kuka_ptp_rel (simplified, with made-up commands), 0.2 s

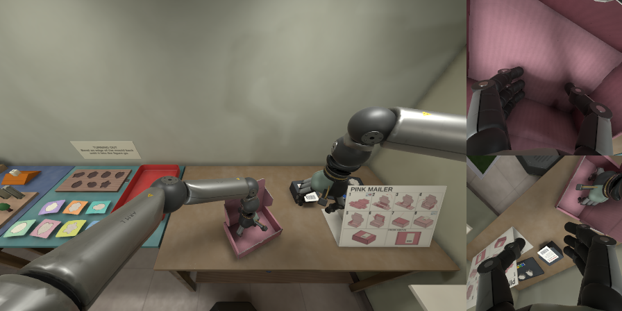R joints 117 58 -112 127 -82 12 99, 426 -281 330, 1 0 -100, 53 85 1, 65, tips 0 -42 145, 23 41 147, 0 41 146, -23 41 147. L joints 67 -4 -105 62 -67 -15 114, 479 -66 20, 2 0 -100, -74 67 -1, 66, tips 0 44 145, 23 -42 146, 0 -40 147, -23 -41 147. Torso joints 867. Base. Head 0 41. Camera 137 -2 801, 75 0 -66, 0 -100 0

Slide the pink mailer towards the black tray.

R: PTP_REL {A1 0.00, A2 -0.10, A3 0.01, A4 0.15, A5 -0.16, A6 -0.11, A7 0.19}
R: GRIP(65.5)
L: PTP_REL {A1 -1.09, A2 -5.22, A3 1.31, A4 -8.79, A5 -0.63, A6 0.84, A7 2.54}
L: GRIP(65.0)
